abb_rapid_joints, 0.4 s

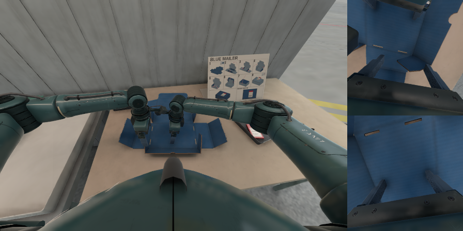R joints 70 14 -93 78 76 -72 -25, 467 7 16, 0 14 -99, 100 1 0, 100. L joints 77 37 -91 107 78 -85 -18, 412 122 89, -1 0 -100, -100 -1 1, 101. Torso joints 410. Base. Head 0 47. Camera 104 -1 538, 69 0 -73, 0 -100 0
T_ROB_R: MoveAbsJ [70.5,13.7,-92.8,78.4,76.2,-72.2,-24.5], vmax, fine, tool0;
T_ROB_R: g_MoveTo 99.8;
T_ROB_L: MoveAbsJ [77.4,36.6,-91.2,107.4,78.4,-85.1,-18.1], vmax, fine, tool0;
T_ROB_L: g_MoveTo 100.8;
Set_torso [409.8];
Set_base [0.0,0.0,0.0];
Set_head [-0.1,46.9];

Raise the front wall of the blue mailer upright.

T_ROB_R: MoveAbsJ [68.7,13.1,-93.6,76.4,75.8,-70.5,-26.2], vmax, fine, tool0;
T_ROB_R: g_MoveTo 100.2;
T_ROB_L: MoveAbsJ [78.5,33.0,-91.9,95.6,79.3,-82.9,-25.8], vmax, fine, tool0;
T_ROB_L: g_MoveTo 100.0;
Set_torso [407.8];
Set_base [-0.1,0.0,0.0];
